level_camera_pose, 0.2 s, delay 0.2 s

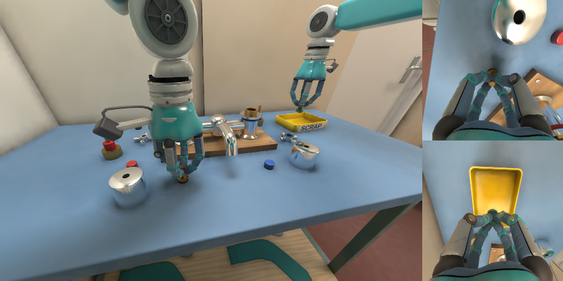R 310 128 482, 1 100 -1, -45 0 -89, 5, tips 0 -9 122, 9 0 122, 0 10 122, -9 0 122. L -57 179 208, 0 100 -1, -100 0 9, 5, tips 0 8 122, 9 0 122, 0 -11 123, -9 0 123. Base. Camera 211, 0 50 87, 100 0 0
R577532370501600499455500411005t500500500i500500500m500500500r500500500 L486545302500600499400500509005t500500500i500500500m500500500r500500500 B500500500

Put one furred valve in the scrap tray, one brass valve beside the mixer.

R577533370501600499455500411000t500527478i463500464m500463464r537500464 L486545302500600499400500509000t500474479i464499466m499539462r538499461
